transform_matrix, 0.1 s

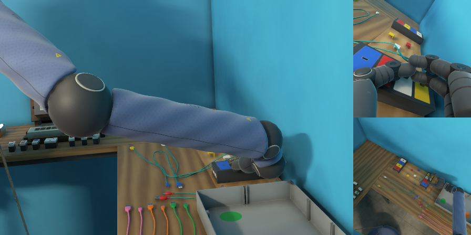R 861 -228 81, 20 96 -22, 88 -7 47, 0, tips 0 -6 158, 15 3 160, -15 8 162. Base. Camera 341 -1481 537, 23 94 -24, 97 -25 -6
matrix: -0.436 0.878 0.199 0.861 0.287 -0.074 0.955 -0.228 0.853 0.473 -0.219 0.081; gripper: 0.000; thumb: 0.000 -0.006 0.158; index: 0.015 0.003 0.160; middle: -0.015 0.008 0.162
base: 0.000 0.000 0.000

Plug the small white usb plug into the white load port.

matrix: -0.422 0.885 0.195 0.856 0.287 -0.073 0.955 -0.229 0.860 0.459 -0.223 0.067; thumb: 0.000 0.001 0.153; index: 0.015 -0.005 0.155; middle: -0.015 -0.005 0.155
